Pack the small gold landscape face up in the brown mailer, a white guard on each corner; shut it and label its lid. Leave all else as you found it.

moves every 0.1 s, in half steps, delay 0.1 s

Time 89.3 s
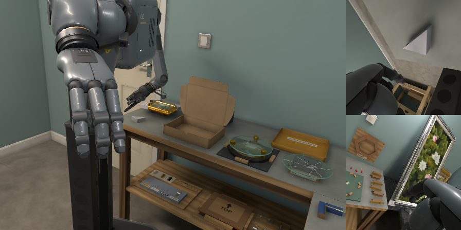C521 R483547344509598482543480412096t517487622i529606623m506607625r482607621e454575426 L455626600464519409573445459065t517509623i529398625m506456575r487460567e473513641

L513524528546458527500
L513524528546458527500
L513524526546458527500
L515524525544458528500
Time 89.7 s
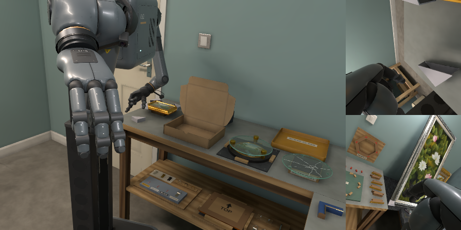C521 R483547344509598482543480412096t517487622i529606623m506607625r482607621e454575426 L459632606486546412593476472065t517509623i529398625m506456575r487460567e473514641

L517524525544460526500
L513520519539464523500
L510516516532470519500
L507512513522480513500
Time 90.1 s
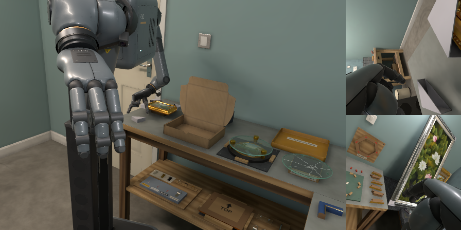C521 R483547344509598482543480412096t517487622i529606623m506607625r482607621e454575426 L462638612498571429600500497065t517509623i529398625m506456575r487460567e474515641

L504508507513488509500
hold
hold
hold
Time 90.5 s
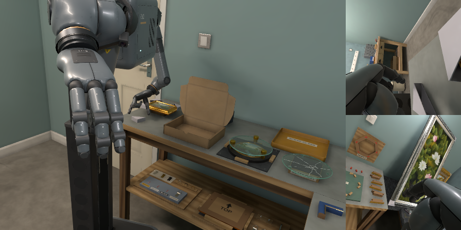C521 R483547344509598482543480412096t517487622i529606623m506607625r482607621e454575426 L463641614500578438599507508065t517509623i529398625m506456575r487460567e474516640

L500518500502500500500
L499536502
L498542500
L498536500
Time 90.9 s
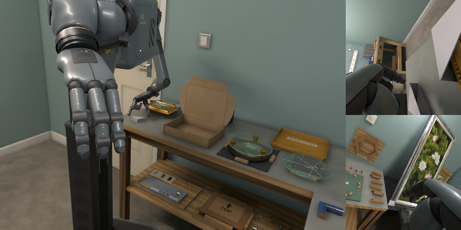C521 R483548344509598482543480412096t517487622i529606623m506607625r482607621e454575426 L463644614500579439599507508065t517509623i529398625m506456575r487460567e473519640

L500522500
hold
hold
hold
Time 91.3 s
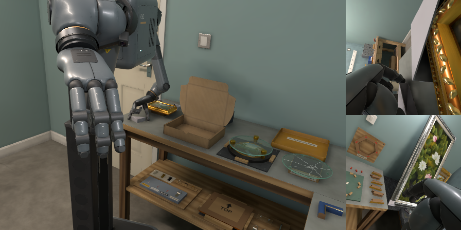C521 R483547344509598482543480412096t517487622i529606623m506607625r482607621e454575426 L463650614500579438599507508065t517509623i529398625m506456575r487460567e471525639

Lt500495500i500504500
Lt500489500i499510500
Lt500487500i499512500
Lt500497500i500502500
Lt500497501i500502501m500500498r500500498
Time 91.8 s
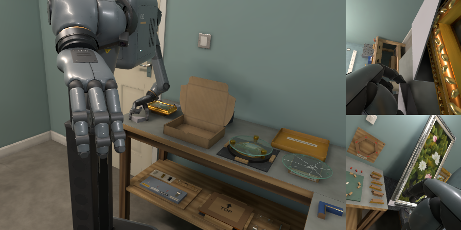C521 R483547344509598482543480412096t517487622i529606623m506607625r482607621e454575426 L463649614500579439599507508051t517499623i528407625m506456575r487460567e472525639

Lt500495501i500505501m500500497r500500497
hold
Lm500500498r500500498
Li500503500
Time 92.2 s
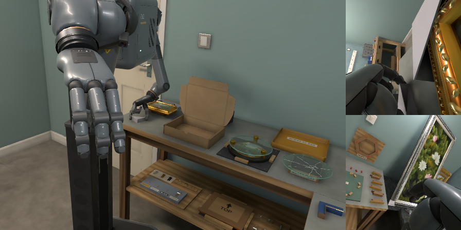C521 R483547344509598482543480412096t517487622i529606623m506607625r482607621e454575426 L463649614500579439599507508049t517498624i528409625m506456572r487460564e472525639

hold
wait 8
L500478500500500498500
L502458501
L517450504500498500500
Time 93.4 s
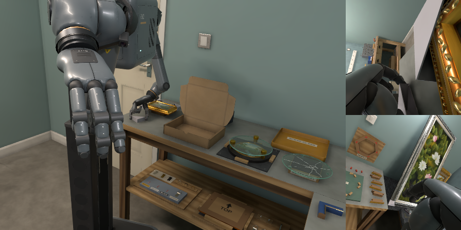C521 R483547344509598482543480412096t517487622i529606623m506607625r482607621e454575426 L463648614500579439599506508048t517497624i528409625m506456571r487460563e472523639

L536454505499494502500
L557462506497488503500
L574468508497486503500
L589474508496484501500
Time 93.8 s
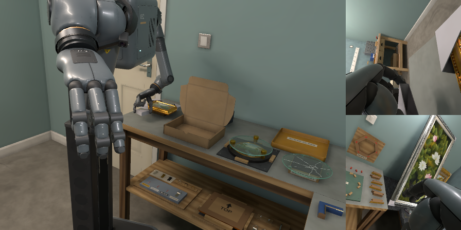C521 R483548344509598482543480412096t517487622i529606623m506607625r482607621e454575426 L471638615502579438599507513048t517497624i528409625m506456571r487460563e477514641

L595480507498484499500
L596486504500484498500
L593492501502484500500
L572498500502488500500
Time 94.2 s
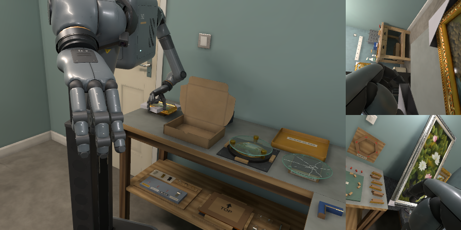C521 R483547344509598482543480412096t517487622i529606623m506607625r482607621e454575426 L491633616510578438597507525048t517497624i528409625m506456571r487460563e481514641

L549500500501492498500
L525500500
hold
hold
